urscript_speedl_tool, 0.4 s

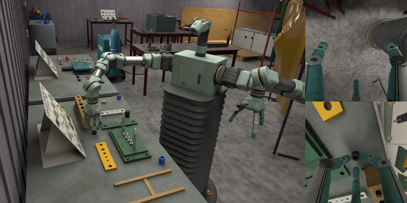R -285 706 1175, 0 100 0, -88 0 47, 31, tips 0 -24 147, 20 11 147, -20 12 147. L 477 525 961, 0 100 0, -82 0 58, 142, tips 0 82 147, 71 -41 147, -71 -41 147. Base. Camera 753, 3 41 91, 100 -7 0

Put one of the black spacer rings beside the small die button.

speedl(in_tool([0.000, -0.004, 0.065, 0.00, 0.00, 0.00]), a=5) # right
rq_move(177) # right
set_thumb([0.000, -0.003, 0.000]) # right
set_index([0.000, 0.000, 0.000]) # right
set_middle([-0.002, 0.000, 0.000]) # right
speedl(in_tool([0.000, 0.000, 0.000, 0.00, 0.00, 0.00]), a=5) # left
rq_move(0) # left
set_thumb([0.000, 0.000, 0.000]) # left
set_index([0.000, 0.000, 0.000]) # left
set_middle([0.000, 0.000, 0.000]) # left
set_base([0.000, 0.000, 0.000])
